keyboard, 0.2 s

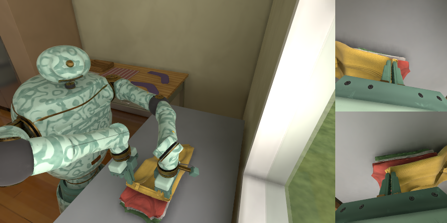R -139 606 473, 16 99 -7, 39 0 92, 4. L 3 608 417, 0 100 0, -39 0 -92, 4. Base. Camera 710, 0 53 85, 100 0 0

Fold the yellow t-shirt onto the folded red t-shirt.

R> a2 f6 s3 x1 L> a3 f7 s3 x2
